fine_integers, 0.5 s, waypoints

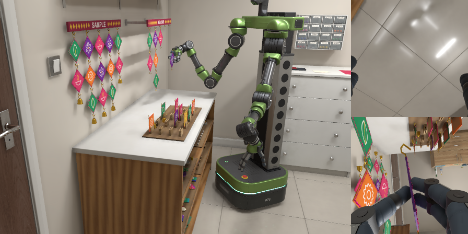R 554 -339 1085, 53 76 -39, -82 57 0, 0, tips 0 -5 145, 12 9 147, -12 10 146. L 442 593 633, 0 0 -100, -100 0 0, 126, tips 0 75 145, 12 -74 147, -12 -74 147. Base. Camera 1390 1824 1423, -35 -88 -32, -93 37 1
55376,-33898,108525,-9387,17919,6228,0,0,-482,14541,1152,874,14689,-1151,1023,14641,44154,59321,63346,22201,-22192,5,12610,0,7518,14543,1151,-7408,14653,-1151,-7408,14653,0,0,0

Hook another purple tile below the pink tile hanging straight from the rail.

58665,-42078,109676,-8760,16793,6729,0,0,766,13937,1152,-302,14205,-1152,-76,14141,44160,59312,63353,22207,-22199,-16,12610,0,7519,14542,1152,-7410,14652,-1152,-7410,14652,0,11,-3
